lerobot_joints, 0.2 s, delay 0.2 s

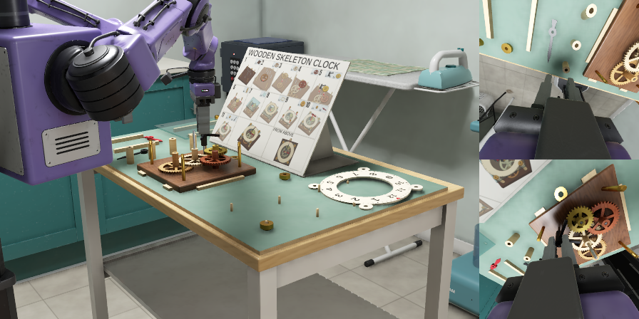R joints 116 -17 36 56 -6 -77 99, 562 64 106, 0 1 -100, -56 -83 -1, 14. L joints 142 48 32 119 -46 -75 67, 440 240 131, 0 0 -100, -5 -100 0, 30. Torso joints 754. Base. Camera -486 -1072 501, 69 66 -30, 69 -73 -2
{"right_j1.pos": 116.4, "right_j2.pos": -16.6, "right_j3.pos": 36.2, "right_j4.pos": 55.5, "right_j5.pos": -6.0, "right_j6.pos": -76.6, "right_j7.pos": 98.9, "right_grip.pos": 15, "left_j1.pos": 141.8, "left_j2.pos": 48.2, "left_j3.pos": 32.4, "left_j4.pos": 119.1, "left_j5.pos": -45.6, "left_j6.pos": -75.4, "left_j7.pos": 66.7, "left_grip.pos": 32, "t1.pos": 754.5, "forward.pos": 0.0, "left.pos": 0.0, "turn_left.pos": 0.0}

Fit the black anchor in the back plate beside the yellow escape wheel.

{"right_j1.pos": 112.0, "right_j2.pos": -16.1, "right_j3.pos": 37.5, "right_j4.pos": 55.0, "right_j5.pos": -11.6, "right_j6.pos": -74.0, "right_j7.pos": 99.8, "right_grip.pos": 0, "left_j1.pos": 142.0, "left_j2.pos": 48.3, "left_j3.pos": 32.4, "left_j4.pos": 119.2, "left_j5.pos": -45.5, "left_j6.pos": -75.6, "left_j7.pos": 66.8, "left_grip.pos": 32, "t1.pos": 753.6, "forward.pos": 0.0, "left.pos": 0.0, "turn_left.pos": 0.0}
